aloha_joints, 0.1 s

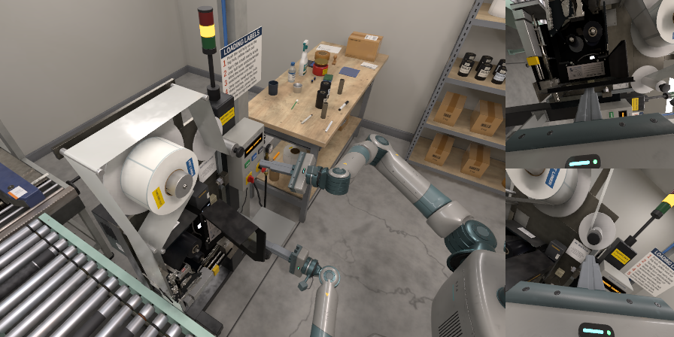R joints 102 43 -79 116 25 -86 -132, 767 -241 1330, 98 -15 -14, -7 -88 46, 0. L joints 49 7 -69 107 -31 -74 -24, 714 -113 1045, 98 -21 0, 0 0 100, 0. Torso joints 696. Base. Camera 541 501 2043, 25 -68 -69, -94 -34 0
[0.855, 0.114, -1.202, 1.861, -0.538, -1.287, -0.410, 0.00, 1.773, 0.752, -1.382, 2.021, 0.437, -1.497, -2.297, 0.00, 0.696, 0.000, 0.000, 0.000]

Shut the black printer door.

[0.847, 0.257, -1.166, 1.958, -0.484, -1.244, -0.407, 0.00, 1.730, 0.742, -1.372, 2.013, 0.425, -1.479, -2.234, 0.00, 0.696, 0.000, 0.000, 0.000]
